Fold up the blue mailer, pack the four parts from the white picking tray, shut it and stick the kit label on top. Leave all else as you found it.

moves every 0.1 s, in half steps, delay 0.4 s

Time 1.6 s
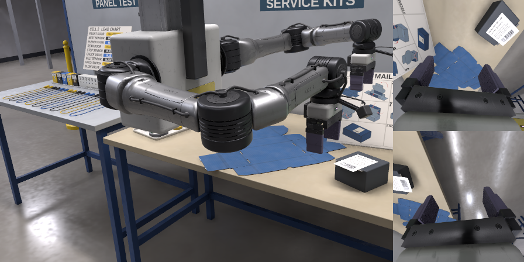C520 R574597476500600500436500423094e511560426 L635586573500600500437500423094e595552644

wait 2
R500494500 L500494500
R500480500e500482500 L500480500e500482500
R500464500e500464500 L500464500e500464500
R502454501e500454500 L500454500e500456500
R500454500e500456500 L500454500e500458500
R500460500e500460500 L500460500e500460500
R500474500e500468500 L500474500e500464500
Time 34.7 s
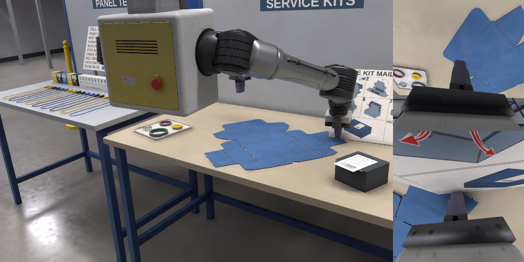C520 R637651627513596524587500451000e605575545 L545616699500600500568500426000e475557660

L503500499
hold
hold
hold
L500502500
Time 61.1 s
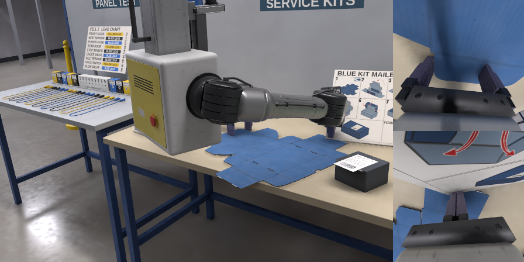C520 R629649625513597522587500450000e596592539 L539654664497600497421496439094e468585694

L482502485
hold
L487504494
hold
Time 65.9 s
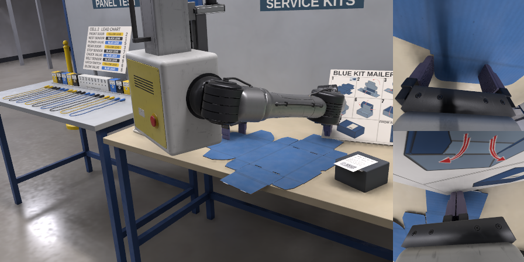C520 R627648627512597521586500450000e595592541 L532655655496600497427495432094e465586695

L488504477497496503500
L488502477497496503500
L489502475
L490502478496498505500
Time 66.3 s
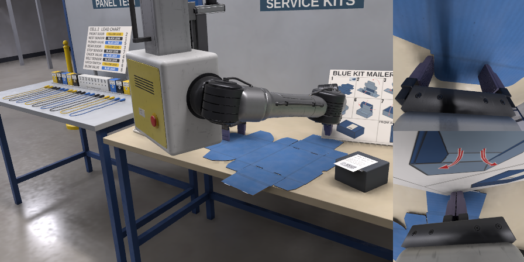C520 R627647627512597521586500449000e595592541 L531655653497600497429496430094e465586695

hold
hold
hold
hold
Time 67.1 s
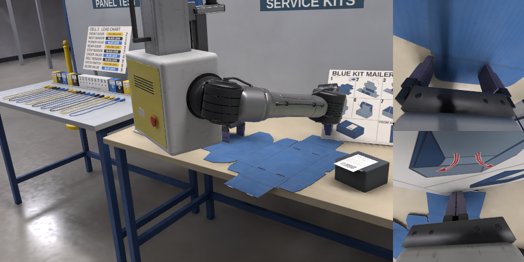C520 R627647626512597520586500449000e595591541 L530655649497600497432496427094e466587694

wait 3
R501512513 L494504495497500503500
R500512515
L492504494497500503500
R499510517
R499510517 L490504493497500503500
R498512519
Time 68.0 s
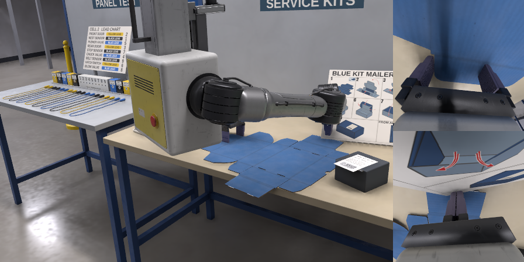C520 R627647627512597520586500449000e595591541 L530655648497600497432496427094e466587694

R498512519 L489502495497498503500
R498512519 L489502495
R498512519
R497512521 L488502497498498505500
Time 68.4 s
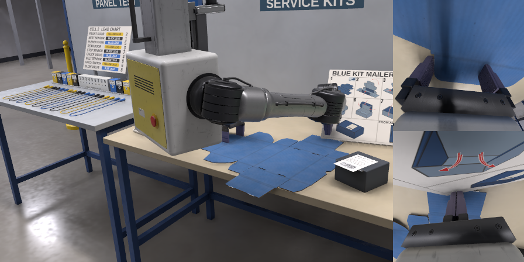C520 R627647627512597520586500449000e595591541 L530655648498600497432496427094e466587694

R499514522 L488502497
R499514522 L486502496
R498514523 L486502496497498503500
L486502498497496503500
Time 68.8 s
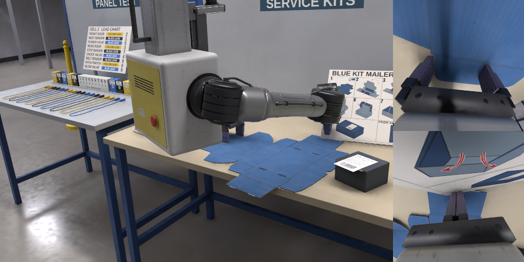C520 R627647628512597520586500449000e595591542 L530655648498600497432496426094e465587694

R498514523
R498514523 L486502498
R496514524 L486502498
L486502498496496505500
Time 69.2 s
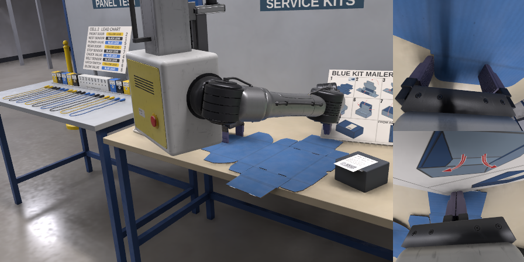C520 R626647628512597520586499449000e594591543 L529655648498600497433496426094e465587694

R498516523 L486502498
R498516523 L486502498498496505500
R498516523 L484504497
R498518523
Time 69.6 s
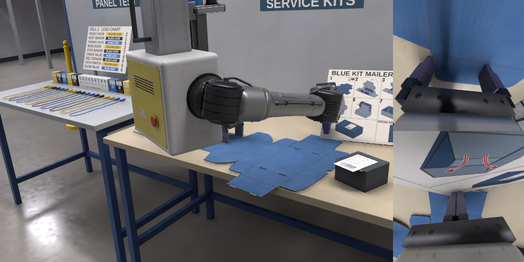C520 R626646629512597520586500449000e594591544 L529655648498600497433496426094e465587694

R498518523 L483502499496494505500
R498518523
R500518524 L483502499
R497518525 L484502497
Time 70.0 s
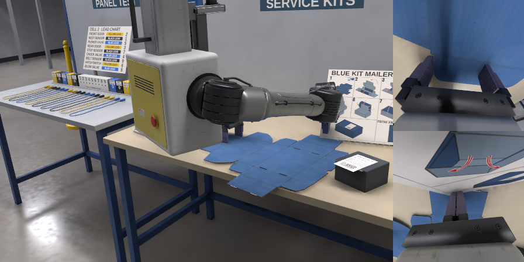C520 R626646630512597520586500449000e594591544 L529655647498600497434496425094e464587694

R497518525 L482502496498496505500
R497518525
R499518526 L483502499498494505500
R497518525 L483502499
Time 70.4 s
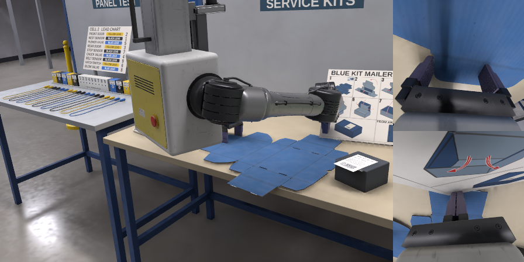C520 R626646630512597520586499449000e593591545 L528655647498600496434496425094e464587694

R497518525
L482502496
R500518524
R500518524 L482502496
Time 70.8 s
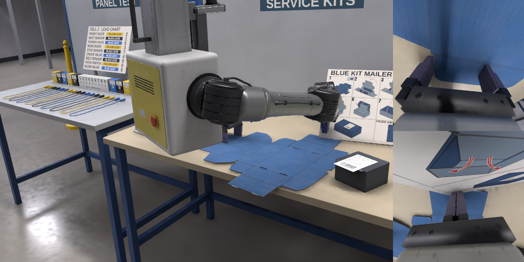C520 R625646631512597520586500449000e593591546 L528655647498600497435496424094e463587694

R499520526 L481502498496494505500
R499520526
R497520525
R497520527 L482502496498494505500
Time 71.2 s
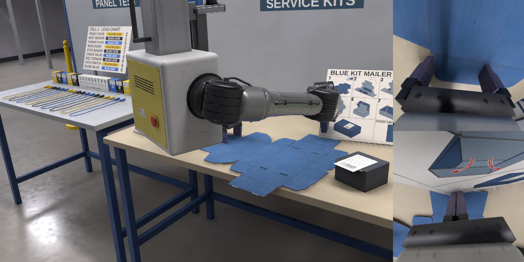C520 R625646632512597520586500449000e592591547 L527655647498600497435496424094e463587694

hold
R499520526 L482502496
R498520528 L481502498
R498520528
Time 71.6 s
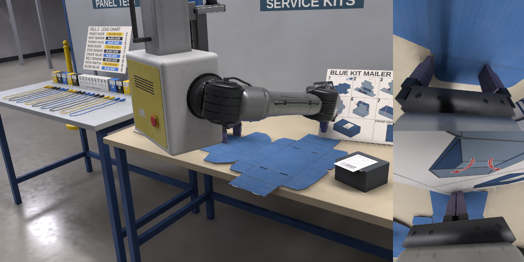C520 R624646633512597520586499449000e592591548 L527655647498600496436496423094e462587695

R498520528 L481502498498494505500
hold
R499520526 L482502496
R499522526 L481502498
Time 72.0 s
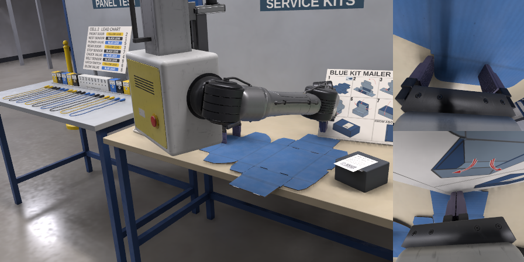C520 R624646633512597520586499449000e591591548 L527655647498600497437496423094e462587695

R501522527 L481502498
R501522527 L482502496496494505500
hold
hold
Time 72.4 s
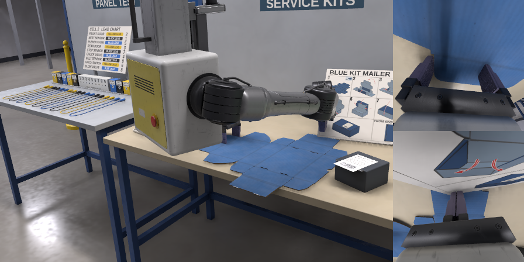C520 R624646634512597520586500449000e591591549 L526655647498600497437496422094e462587695

hold
hold
hold
hold
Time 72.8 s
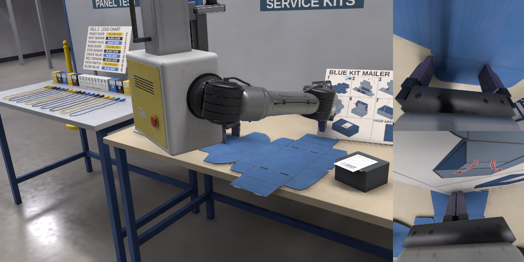C520 R624646635512597520586499449000e590591550 L526655647499600496438496422094e461587695

R501520522 L484502497498496505500
hold
R501520522 L486502496
hold
R503518523 L486502496
L486502496496496505500
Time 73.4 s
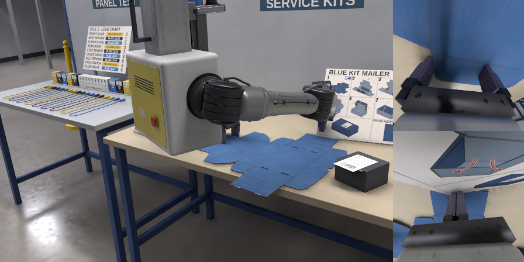C520 R623646635512597520586500449000e590591550 L526655647499600497438496421094e461587695

R503518523
L486502496498496505500
hold
R504520521 L487502494496496505500
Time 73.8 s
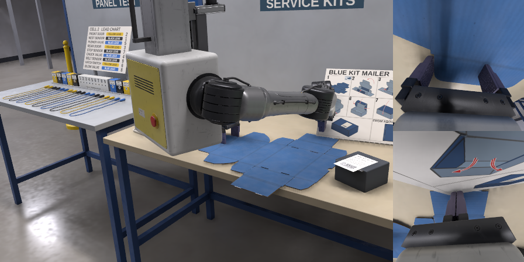C520 R623646635512597520586500449000e590591551 L525655647498600497439496421094e462587695

hold
R501520522 L489502495496496505500e502498501
Le502498501
R504520521
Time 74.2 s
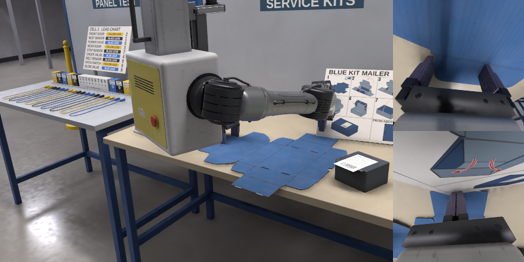C520 R624646636512597520586500449000e589591551 L525655646498600497439496421094e462587695

L487502494
R504518521 L487502494497496503500
hold
R504520521 L489502495496496505500
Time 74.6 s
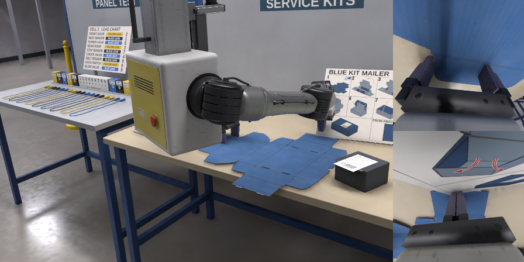C520 R623646636512597520586500449000e589591552 L525655646498600496440496420094e462587695

R504520521 L489502495
hold
R503518523
L489502495498496505500
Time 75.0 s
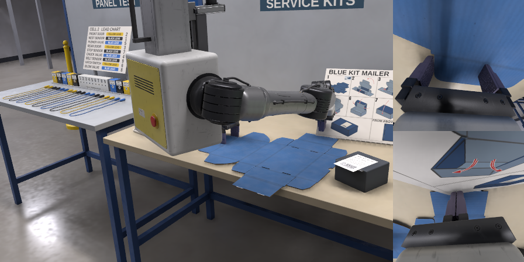C520 R624646636512597520586500449000e589591552 L525655646499600497440496420094e462587695

L490502493
R504518521
hold
L489502495
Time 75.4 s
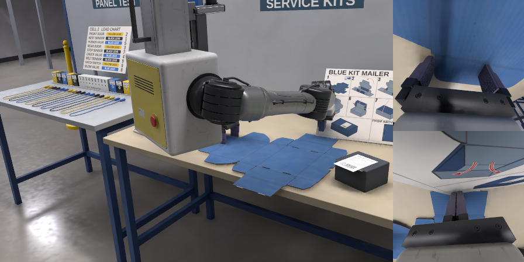C520 R624646637512597520586500449000e588591553 L525655646498600497441496420094e462587695

R504518520 L490502493
R504518520 L490502493497496503500
R504518521
hold
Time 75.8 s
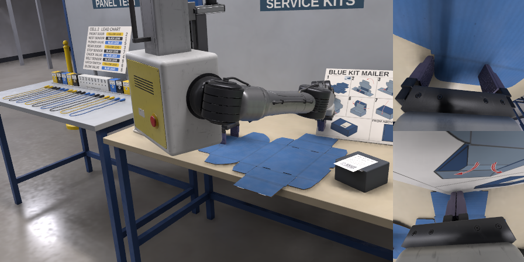C520 R623646637512597520586500449000e588591553 L525655646498600497441496419094e462587695

L489502495
hold
R504518520 L491502496496496505500
R504518521 L492502494
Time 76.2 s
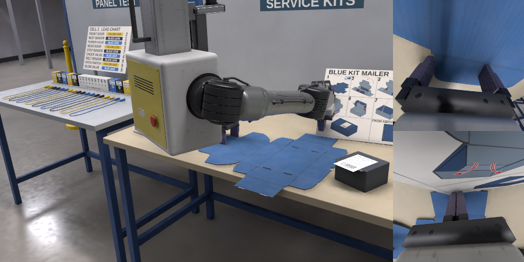C520 R623646637512597520586500449000e587591554 L525655645498600497442497419094e462587695

hold
hold
L490502493
R504518520
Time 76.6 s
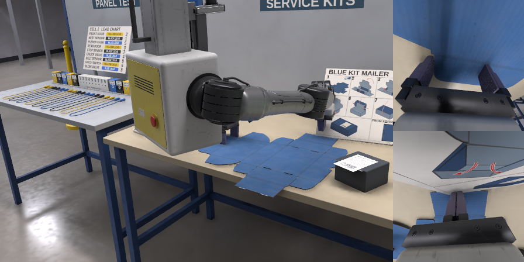C520 R624646638512597520586500449000e587591554 L525655645498600497442496418094e462587695

hold
L492502494496496505500
R504516520
R504516520 L492502494
R504516521
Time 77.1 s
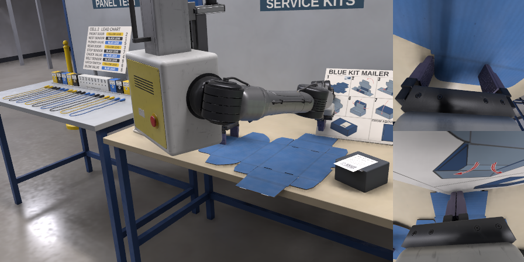C520 R624646638512597520586500449000e587591555 L525655645498600497443496418094e463588695

hold
L492502494
hold
R504518520 L493502492
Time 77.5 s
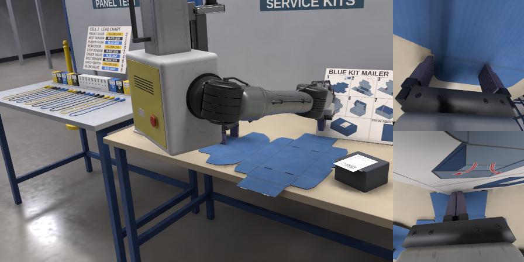C520 R624646638512597520586500449000e586590555 L525655645498600497444496418094e463588694

hold
hold
L492502494
hold
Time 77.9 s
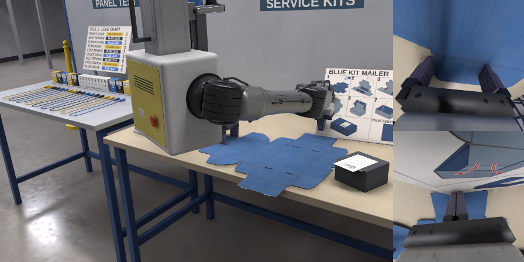C520 R624646639512597520586500449000e586590556 L525655645498600497444496417094e463588694

L492502494497498503500
hold
R503516517 L492502494
L492502494496496505500
L490502493
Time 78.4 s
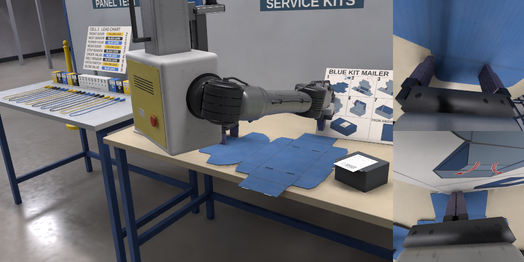C520 R624646639512597520586500449000e585590557 L525655644498600497444496417094e463588694

R503516517
R501516518 L490502493
hold
R501516518 L490502493497496503500
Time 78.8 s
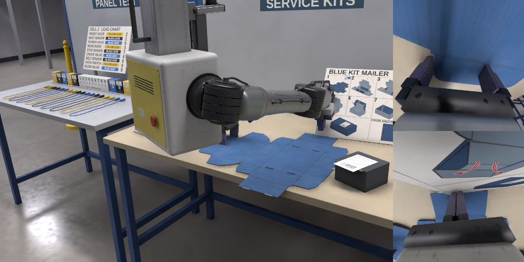C520 R624646640512597520586500449000e585590557 L525655644498600497444496417094e463588694

hold
L487502494
R503516519 L487502494
L487502494496496505500
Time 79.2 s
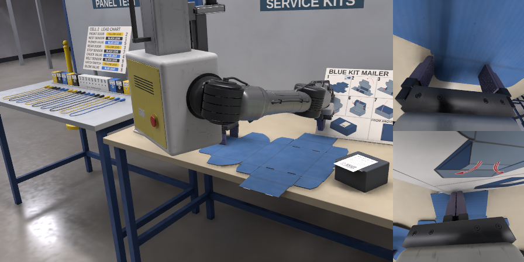C520 R624646640512597520586500449000e585590557 L525655644498600497445496417094e463588694

R500516520
L487502494
hold
R501516518
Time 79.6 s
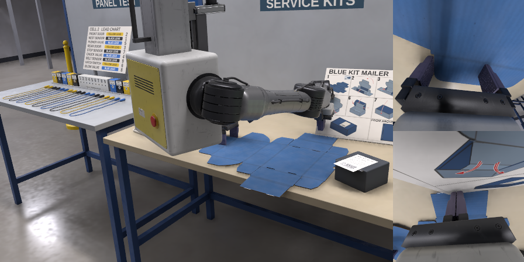C520 R624646640512597520586500449000e585590558 L525655643498600497445496417094e463588694

L487502494
L490504498497494503500
R501502498
R501502498 L498504495
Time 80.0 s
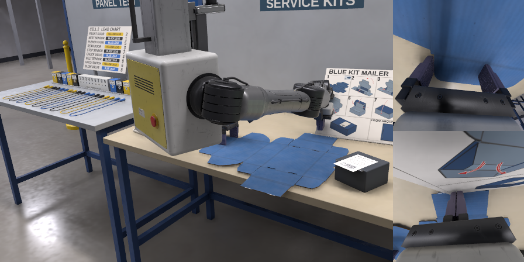C520 R623646640512597520586500449000e584590558 L524655643498600496445496416094e463588694

L496504494499498502500
R497500501
L496504494
hold
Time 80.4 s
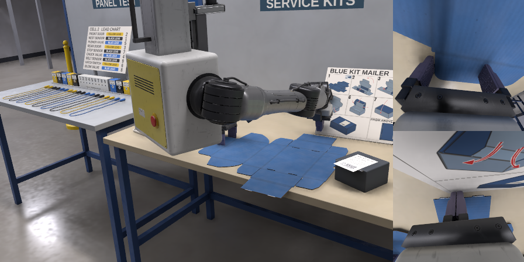C520 R624648643513597521586500449000e582591561 L523655642497600495447495415094e462588694

R498502499 L498504495497500501500
R497502501 L496504494
hold
L496504494499500502500
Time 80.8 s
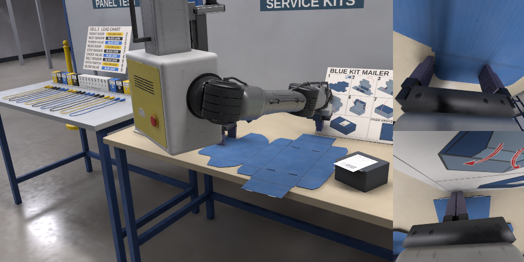C520 R623648644513597521586500449000e581591561 L523655642497600496448495415094e463588694

R497502501
L496504494497498501500
hold
R498502499 L496504494
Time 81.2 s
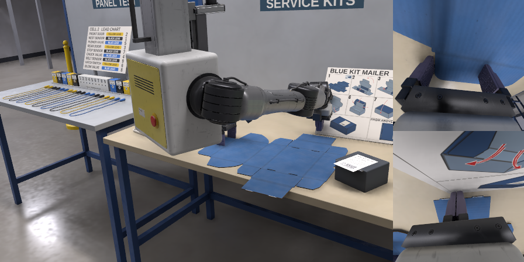C520 R623648644513597521586500449000e581591562 L522655642497600496449495414094e463589694

hold
R497502501 L496504494
L496504494
L494504493
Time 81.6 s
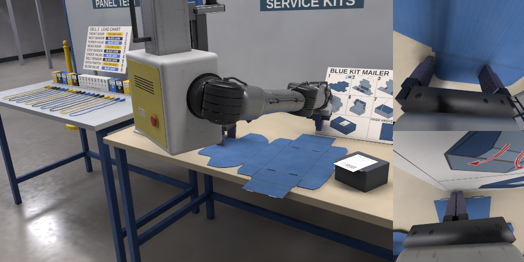C520 R623648644513597521586500449000e580591562 L522655641498600496450495414094e463589694

R496502498 L496504494497498503500
L496504494
R498502499 L496504494
L496504494499500502500
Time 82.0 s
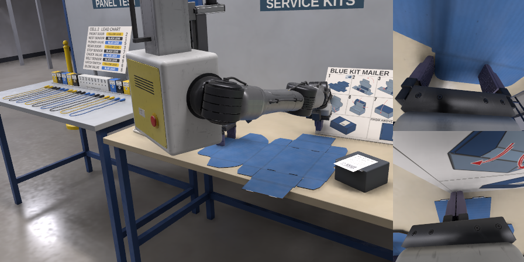C520 R623648645513597521586500449000e580591563 L522655641498600496450495414094e463589694

L496504494
R498500499
L498504495497500501500
hold
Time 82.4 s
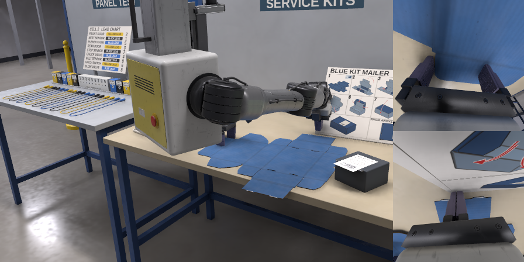C520 R623648645513597521586500449000e580591563 L522655641497600495451495413094e463589694

hold
hold
R499502497
R498504495
hold
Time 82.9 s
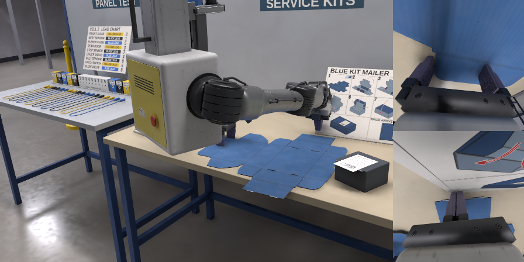C520 R623648645513597521586500449000e579591563 L522655640498600496451495413094e463589694

hold
hold
R499500497 L497502497
R499492497e503490497 L497496497e502488501
R499480497e503476499 L497482497e504474502
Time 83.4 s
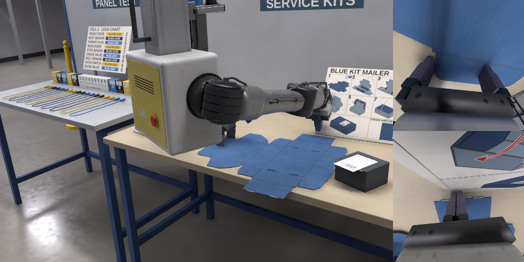C520 R622648645513597521586500449000e580591563 L522655640498600496451495413094e463589694

R500464500e501464498 L501466498e502466501
R501452503e503458497 L502452501e500458500
R499456502e503462497 L502456501e500462500
R500466500e501466498 L500464500e498466499
R500470500e498468499 L500468500e499468497
